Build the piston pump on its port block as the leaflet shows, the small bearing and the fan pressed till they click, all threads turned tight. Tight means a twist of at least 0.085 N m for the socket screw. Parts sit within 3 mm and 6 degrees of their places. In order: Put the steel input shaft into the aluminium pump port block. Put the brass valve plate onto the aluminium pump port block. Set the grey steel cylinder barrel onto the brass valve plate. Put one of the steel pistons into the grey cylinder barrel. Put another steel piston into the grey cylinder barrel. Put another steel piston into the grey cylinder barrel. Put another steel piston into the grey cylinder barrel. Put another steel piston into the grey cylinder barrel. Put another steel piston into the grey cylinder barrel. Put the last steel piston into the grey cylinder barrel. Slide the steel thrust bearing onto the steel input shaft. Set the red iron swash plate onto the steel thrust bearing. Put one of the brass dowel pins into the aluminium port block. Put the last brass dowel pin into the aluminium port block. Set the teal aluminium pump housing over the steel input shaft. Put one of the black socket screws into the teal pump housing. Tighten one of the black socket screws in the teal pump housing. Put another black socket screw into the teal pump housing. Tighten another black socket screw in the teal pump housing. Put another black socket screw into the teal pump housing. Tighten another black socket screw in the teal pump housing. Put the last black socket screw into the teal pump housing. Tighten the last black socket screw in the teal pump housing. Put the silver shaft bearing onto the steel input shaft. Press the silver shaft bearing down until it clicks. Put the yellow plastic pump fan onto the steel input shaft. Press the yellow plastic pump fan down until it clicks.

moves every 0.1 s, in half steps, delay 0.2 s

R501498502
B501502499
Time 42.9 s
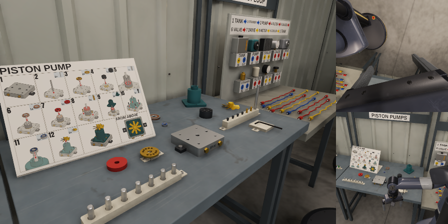C520 R663519362501600500468501405110e717442426

R501500502 B503506497
B505511495
B508518492
B511524489
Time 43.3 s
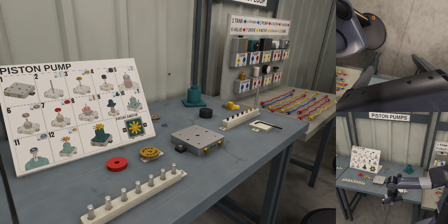C520 R661518361501600500467501406110e715442424

B514529486
B517533483
B519538481
B521543479
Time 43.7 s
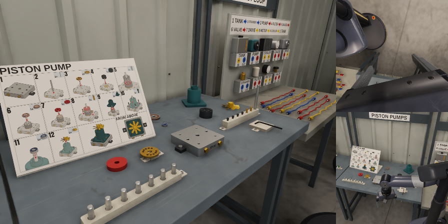C520 R651519355501600500464501407110e708442418

B523547477
B526552475
B527555474
B529558472
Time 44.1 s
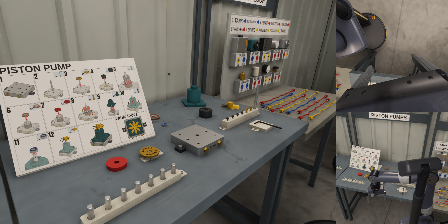C520 R627519345501600500457501410110e688442401

B530559470
B531561469
B532563469
B532564469
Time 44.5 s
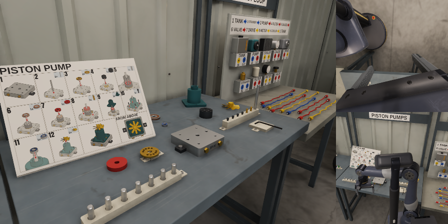C520 R603519336501600500450501413110e671442390

B533565469
B533564468
B532563469
B531563469
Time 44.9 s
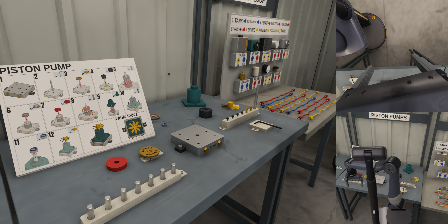C520 R571519327501600500442501419110e644442374

B531562470
B530559471
B528556472
B526553474
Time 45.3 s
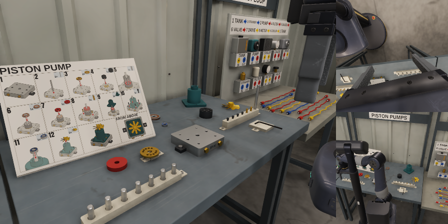C520 R537519322501600500434501425110e611442360

B525550476
B523545478
B520541480
B518536482
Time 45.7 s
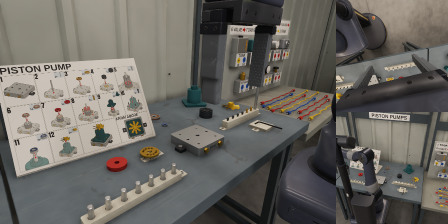C520 R515519320501600500429501430110e594442354

B515531485
B512526488
B510521490
B507515493
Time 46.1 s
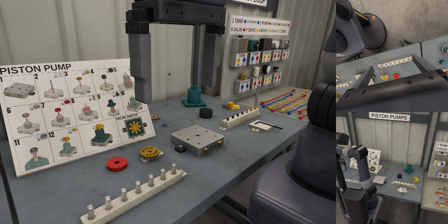C520 R498519320501600500425501433110e577442349

B504508496
hold
hold
hold
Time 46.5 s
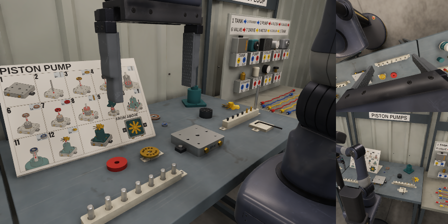C520 R491519320501600500424501435110e570442347

hold
hold
hold
R504500504500500500460
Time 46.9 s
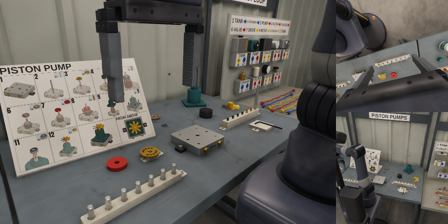C520 R491519320501600500424501435110e570442347

R516504523500500500460
R533508548500500500460
R549510572500500500460
R559514589500500500460
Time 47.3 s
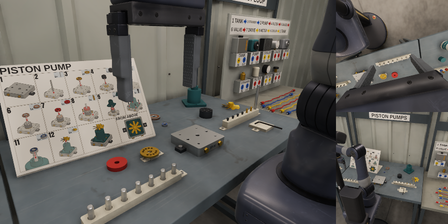C520 R494519323501600500424501435096e571442348

R566518597500500500460
R568518602500500500460
R568518602502500499468
R568518602
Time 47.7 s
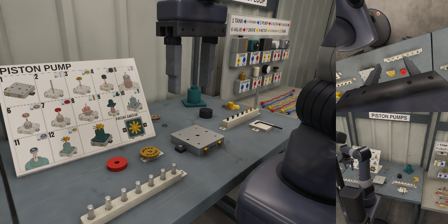C520 R508523345501600499424500435055e590442352

R568518602
R568518602
R567518601
R568518602
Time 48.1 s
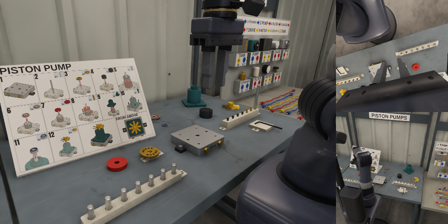C520 R521527364501600499424500435032e599444347

R569518604
R566518603
R569518604
R569518604
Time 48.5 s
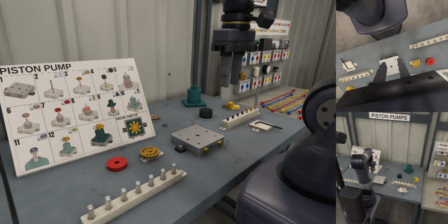C520 R536531386500600499424499435032e599445336

R567518605
R568518607
R567518605
R569518604
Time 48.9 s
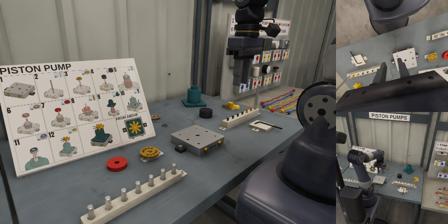C520 R551535408500600499424499435032e587443338

R569518604
R568518602
R567518605
R566516603
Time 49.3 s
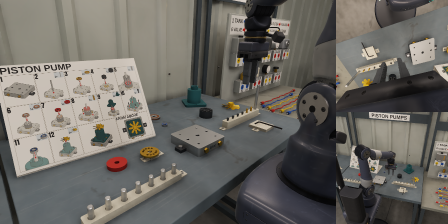C520 R566539430500600499424499435032e579441354

R567518605
R569518604
R569518604
R566518601
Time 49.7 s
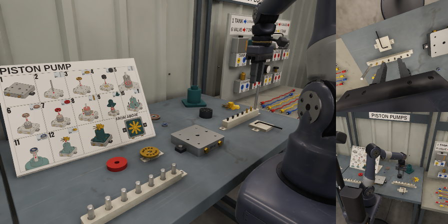C520 R580543452500600499424499435032e579444374

R561518597
R557516588
R544512567
R532508547
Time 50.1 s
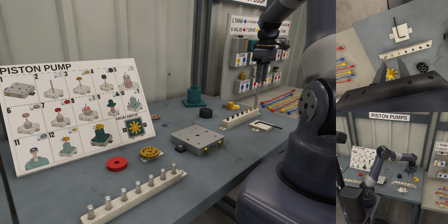C520 R596547476500600499424499435032e586455398

R513502522
R504500507
hold
hold
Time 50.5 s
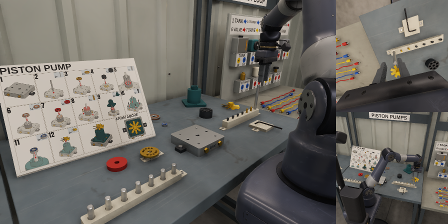C520 R600548482500600499424499435032e588459404

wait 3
R501498497
hold
hold
R499498498
hold
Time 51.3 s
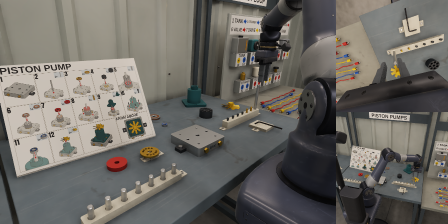C520 R600548482500600500424500435032e588459404

R497502499
R489516501501500502500
R482530504502500504500
R486540503
R494546501
R500548500
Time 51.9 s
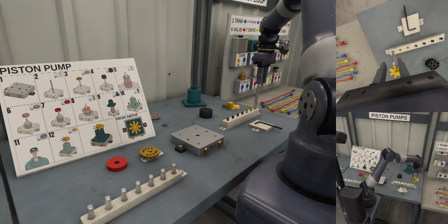C520 R598553483498600500424499435032e587460406

R502548499
R501542497
R499536498
R500520500
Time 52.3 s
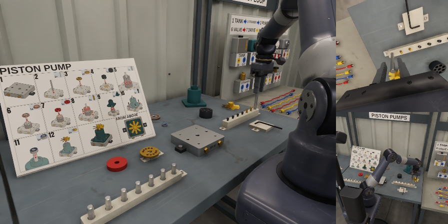C520 R598562483498600500424499435032e588462409

hold
hold
R499498498500502500468
hold
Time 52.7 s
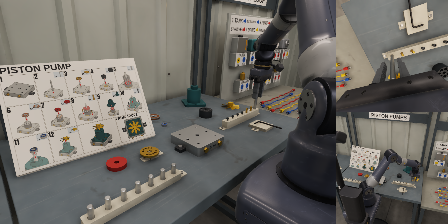C520 R598568483498600500424499435032e588464411

hold
hold
hold
hold
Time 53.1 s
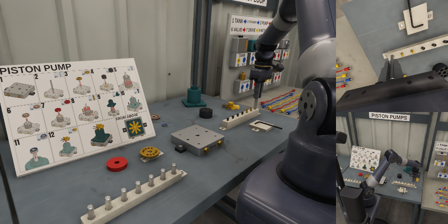C520 R597568483498600500424499436012e588464411

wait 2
R500474500
R499450498
R501436497
R497436495
R486442485
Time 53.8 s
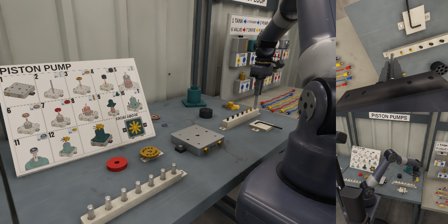C520 R597562483498600500424499435011e588462409

R470452470500498500500
R450474453
R435498436
R421508425
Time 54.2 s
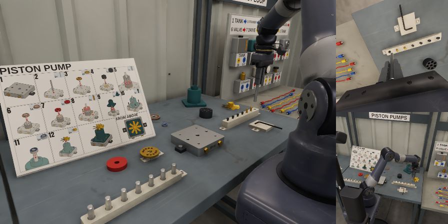C520 R594550480499600501424499435011e586457402

R412510416
R407510412
R410510413
R407510412
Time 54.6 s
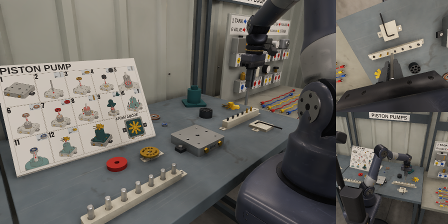C520 R575551462499600501424500435011e577449386

R408510414
R408510414
R408510414
R408510414
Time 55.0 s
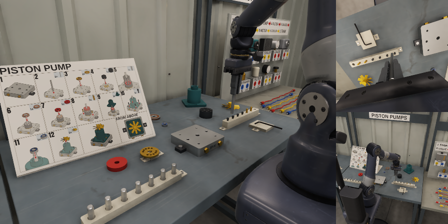C520 R555554443499600501424500435011e572445374

R408510414496500502500
R413508418
R421508425
R440506441
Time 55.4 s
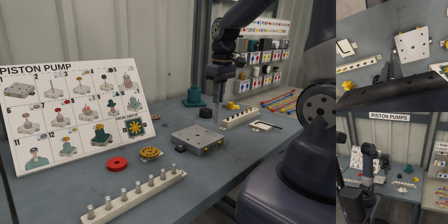C520 R535556424500600500424500435011e569443367

R458504460
R478502482
hold
hold
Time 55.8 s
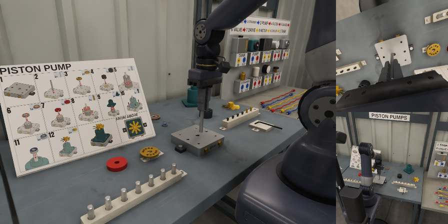C520 R524558413499600500424499435011e567443365

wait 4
R503498501
hold
hold
hold
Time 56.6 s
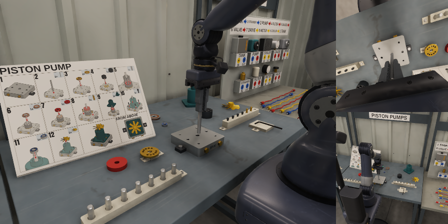C520 R523558412499600499424499435011e566443365

R499506507
R496516511503498501500
R497520508
R501518502
hold
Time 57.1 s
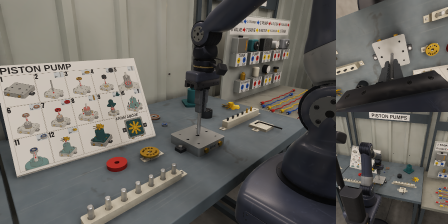C520 R522560414499600500424499434011e565444367

hold
hold
R502506499499500498500
R502512499
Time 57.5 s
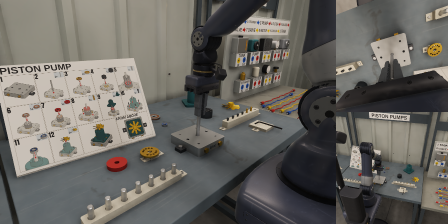C520 R522562414499600501425499434011e564444368

R502514499
R502512499
R502508499
hold
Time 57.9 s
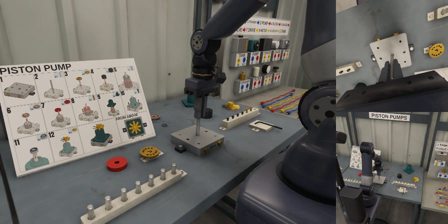C520 R522565414499600500425499434011e563445369

hold
R503502501500500500511
hold
R502500499
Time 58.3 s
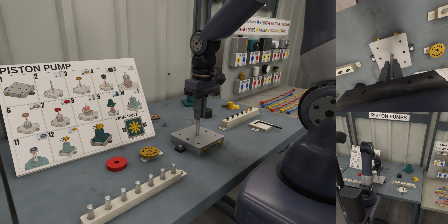C520 R522565414499600500425500434013e562445370

hold
R500486500
R500462500
R502444499
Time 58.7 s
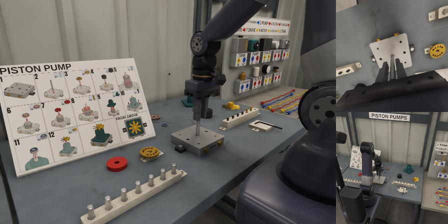C520 R522565414499600500425500434022e562445370

R502438499
R502438499
R500436500
R490442494496506500540
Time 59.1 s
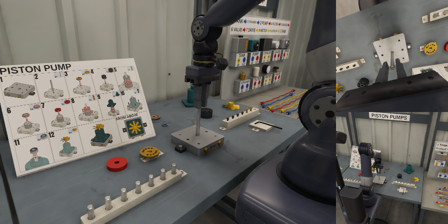C520 R522553414499600500425500434022e567443364

R471454483488516499540
R452480470481526498540
R434516461476534496540
R422550456472538494538
